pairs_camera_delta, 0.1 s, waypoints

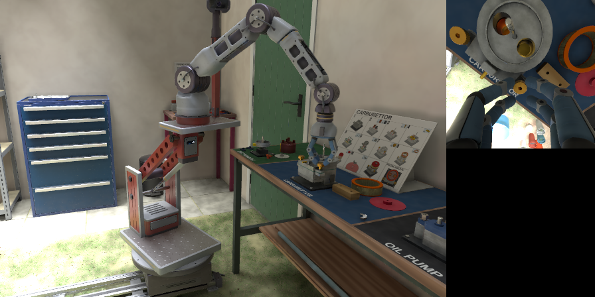R 374 44 1266, 0 97 25, 90 11 -41, 16, tips 18 -16 146, 18 16 146, -18 17 146, -18 -17 146. Base. Camera 473, 1 -97 -25

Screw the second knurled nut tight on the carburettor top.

position x=-1 y=+11 z=+4 rotation rx=+0.1 ry=+0.0 rz=+0.2 grip=+1 thumb thumb_x=+0 thumb_y=+1 thumb_z=+1 index index_x=+0 index_y=+0 index_z=+1 middle middle_x=+0 middle_y=+0 middle_z=+1 ring ring_x=+0 ring_y=+1 ring_z=+1 | base forward=+0 left=+0 turn_left=+0.0
